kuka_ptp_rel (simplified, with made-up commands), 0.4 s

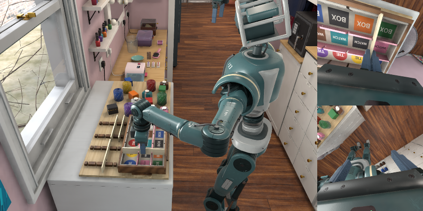R joints 169 45 -121 96 -35 115 -132, 290 -249 427, 1 0 -100, -1 -100 0, 110. L joints 59 98 -60 111 -87 88 39, 330 484 68, 0 0 -100, -42 91 0, 3. Torso joints 492. Base. Camera -104 1172 843, 39 -73 -56, -89 -47 0

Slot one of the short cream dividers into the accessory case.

R: PTP_REL {A1 -0.05, A2 -0.05, A3 0.00, A4 -0.04, A5 -0.01, A6 -0.02, A7 -0.02}
L: PTP_REL {A1 -0.15, A2 -0.44, A3 -0.03, A4 -0.64, A5 -0.22, A6 -0.06, A7 -0.26}
L: GRIP(0.2)
